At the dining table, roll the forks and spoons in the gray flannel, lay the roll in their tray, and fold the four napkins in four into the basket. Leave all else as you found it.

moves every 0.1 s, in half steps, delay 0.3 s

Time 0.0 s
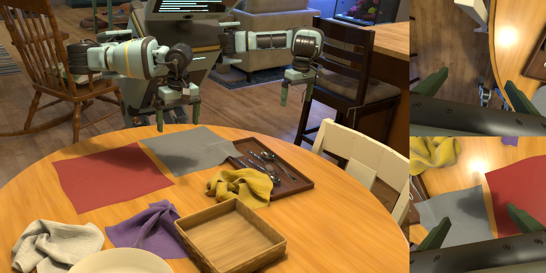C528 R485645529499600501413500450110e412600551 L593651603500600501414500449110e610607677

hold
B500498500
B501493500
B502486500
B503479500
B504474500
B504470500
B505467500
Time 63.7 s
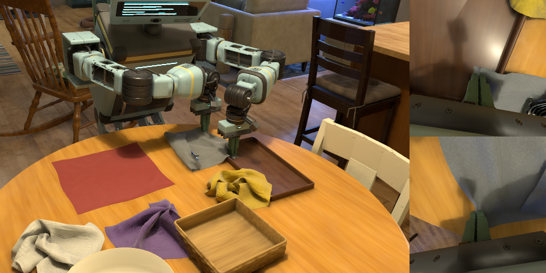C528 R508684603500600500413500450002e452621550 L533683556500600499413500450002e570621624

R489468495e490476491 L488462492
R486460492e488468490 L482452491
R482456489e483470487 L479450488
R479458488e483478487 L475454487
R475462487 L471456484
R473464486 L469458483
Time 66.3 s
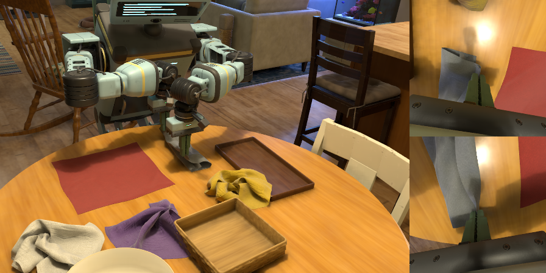C528 R471674581500600501413500450002e414615529 L491672533500600500413500450002e535615596

hold
hold
hold
R495502496 L495502496
R490506493 L488506492
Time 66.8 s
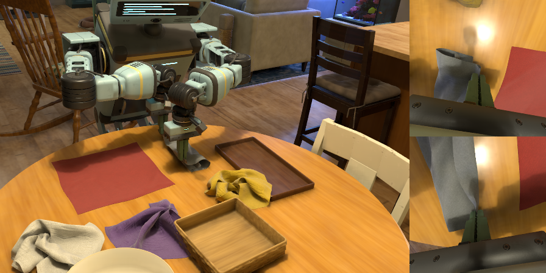C528 R469676581500600500413500450002e412617528 L489675532500600499413500450002e534617596

R482510491 L480510488
R480510490 L479514488
R482514491 L480518488
R484516489 L482520491
R488516492 L488518492
R491514495 L490516493
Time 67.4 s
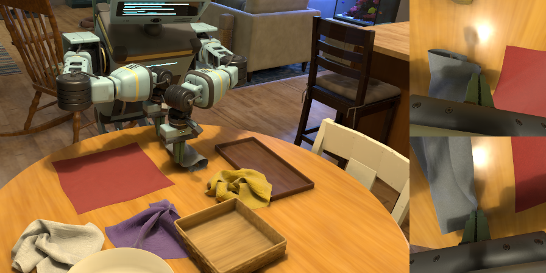C528 R467678579500600500413500450002e408618527 L487676530500600500413500450002e530618594

R495510496 L493514496
R497508497 L494512498
hold
hold
hold
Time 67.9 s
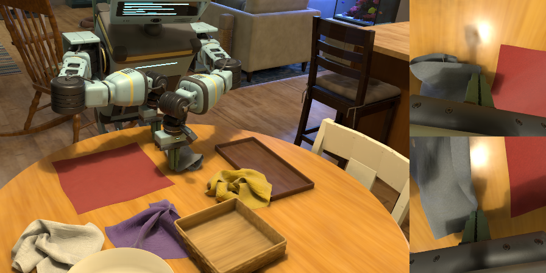C528 R463682577500600500413500450002e404620527 L483681528500600500413500450002e525621593

hold
hold
L502498499
Le500492500
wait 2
L498502499502500501500
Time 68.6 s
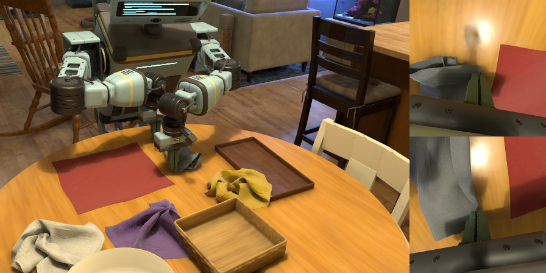C528 R463682577500600500413500450002e404621527 L483682528500600499413500450002e525621592

R500500500500500500540 L498500499502500501540
R500498500500500500540 L500498500500500500540
R500494500500500500540 L502494501500500500540
R500490500500500500528 L502490501500500500533
R500488500 L500488500
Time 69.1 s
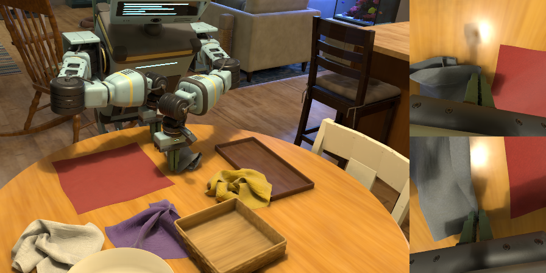C528 R463682577500600500413500450014e404621527 L482682528500600500413500450010e524621592

R500490500 L498490499
R500492500 L500492500
R500492500 L500492500
R500494500 L500494500
hold
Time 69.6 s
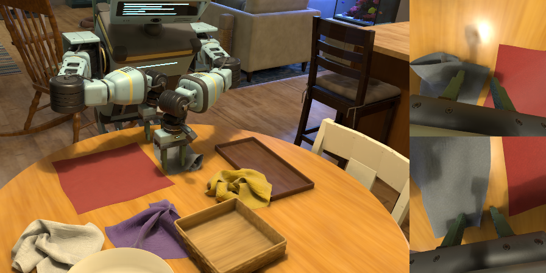C528 R463680577500600500413500450050e404619527 L482680528500600500413500450050e524620592

hold
R488514499 L504484501
R474528495 L507470504
R456522486 L514466508
R443506474e428496498 L520472512
